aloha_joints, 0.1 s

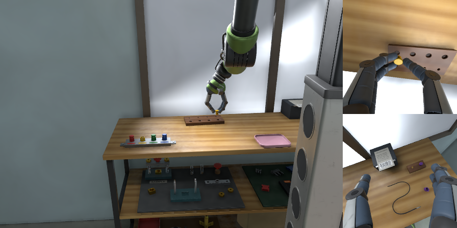R joints 2 -3 106 43 -64 70, 606 -175 202, 71 -6 -71, -9 -100 0, 126, tips 0 -75 146, 12 74 147, -12 74 147. L joints 3 29 53 -37 -88 -75, 622 306 69, 5 -4 -100, -23 97 -5, 11, tips 0 15 145, 12 -14 146, -12 -14 147. Torso joints 736. Base. Camera -615 285 494, 92 18 -34, 18 -98 -3
[0.049, 0.498, 0.921, -0.638, -1.530, -1.310, 0.09, 0.000, 0.015, 0.145, 0.012, -0.014, 0.146, -0.012, -0.014, 0.147, 0.030, -0.056, 1.853, 0.752, -1.110, 1.229, 1.00, 0.000, -0.075, 0.146, 0.012, 0.074, 0.147, -0.012, 0.074, 0.147, 0.736, 0.000, 0.000, 0.000]

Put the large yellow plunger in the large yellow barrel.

[0.093, 0.284, 1.317, -0.670, -1.521, -1.356, 0.07, 0.000, 0.013, 0.145, 0.012, -0.012, 0.146, -0.012, -0.013, 0.147, 0.030, -0.056, 1.853, 0.752, -1.110, 1.230, 1.00, 0.000, -0.075, 0.146, 0.012, 0.074, 0.147, -0.012, 0.074, 0.147, 0.736, 0.000, 0.000, 0.000]
